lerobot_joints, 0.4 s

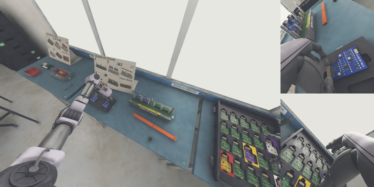R joints 24 34 110 24 -77 0, 593 -448 250, 30 -21 -93, 95 12 28, 96, tips 15 -12 123, 26 105 124, 5 106 125, -16 106 122, -40 102 103. L joints 29 44 58 76 -98 -93, 465 529 26, 0 -2 -100, -25 97 -2, 14, tips 15 -25 109, 22 -65 110, 5 -44 65, -12 -41 58, -27 -39 53. Torso joints 489. Base. Camera 222 39 744, 51 32 -80, 53 -85 0
{"right_j1.pos": 23.6, "right_j2.pos": 34.2, "right_j3.pos": 109.7, "right_j4.pos": 24.3, "right_j5.pos": -76.6, "right_j6.pos": -0.1, "right_grip.pos": 100, "right_thumb_x.pos": 15.0, "right_thumb_y.pos": -12.0, "right_thumb_z.pos": 123.1, "right_index_x.pos": 25.9, "right_index_y.pos": 105.4, "right_index_z.pos": 124.4, "right_middle_x.pos": 5.0, "right_middle_y.pos": 106.3, "right_middle_z.pos": 125.3, "right_ring_x.pos": -16.1, "right_ring_y.pos": 106.2, "right_ring_z.pos": 121.7, "right_little_x.pos": -39.7, "right_little_y.pos": 102.0, "right_little_z.pos": 103.2, "left_j1.pos": 29.1, "left_j2.pos": 43.6, "left_j3.pos": 57.7, "left_j4.pos": 75.5, "left_j5.pos": -97.9, "left_j6.pos": -93.0, "left_grip.pos": 15, "left_thumb_x.pos": 15.0, "left_thumb_y.pos": -24.9, "left_thumb_z.pos": 108.6, "left_index_x.pos": 22.5, "left_index_y.pos": -64.6, "left_index_z.pos": 109.9, "left_middle_x.pos": 5.0, "left_middle_y.pos": -43.9, "left_middle_z.pos": 65.2, "left_ring_x.pos": -11.6, "left_ring_y.pos": -41.0, "left_ring_z.pos": 57.6, "left_little_x.pos": -27.5, "left_little_y.pos": -38.9, "left_little_z.pos": 52.5, "t1.pos": 489.4, "forward.pos": 0.0, "left.pos": 0.0, "turn_left.pos": 0.0}

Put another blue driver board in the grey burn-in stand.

{"right_j1.pos": 23.5, "right_j2.pos": 34.2, "right_j3.pos": 109.7, "right_j4.pos": 24.3, "right_j5.pos": -76.6, "right_j6.pos": 0.0, "right_grip.pos": 100, "right_thumb_x.pos": 15.0, "right_thumb_y.pos": -12.0, "right_thumb_z.pos": 123.1, "right_index_x.pos": 25.9, "right_index_y.pos": 105.4, "right_index_z.pos": 124.4, "right_middle_x.pos": 5.0, "right_middle_y.pos": 106.3, "right_middle_z.pos": 125.3, "right_ring_x.pos": -16.1, "right_ring_y.pos": 106.2, "right_ring_z.pos": 121.8, "right_little_x.pos": -39.7, "right_little_y.pos": 102.0, "right_little_z.pos": 103.2, "left_j1.pos": 34.5, "left_j2.pos": 41.6, "left_j3.pos": 49.9, "left_j4.pos": 71.2, "left_j5.pos": -98.6, "left_j6.pos": -97.2, "left_grip.pos": 0, "left_thumb_x.pos": 16.6, "left_thumb_y.pos": -34.5, "left_thumb_z.pos": 105.1, "left_index_x.pos": 21.5, "left_index_y.pos": -55.2, "left_index_z.pos": 105.5, "left_middle_x.pos": 5.0, "left_middle_y.pos": -44.4, "left_middle_z.pos": 63.2, "left_ring_x.pos": -11.6, "left_ring_y.pos": -42.6, "left_ring_z.pos": 55.6, "left_little_x.pos": -27.5, "left_little_y.pos": -40.1, "left_little_z.pos": 51.0, "t1.pos": 489.5, "forward.pos": -0.1, "left.pos": 0.2, "turn_left.pos": 0.0}
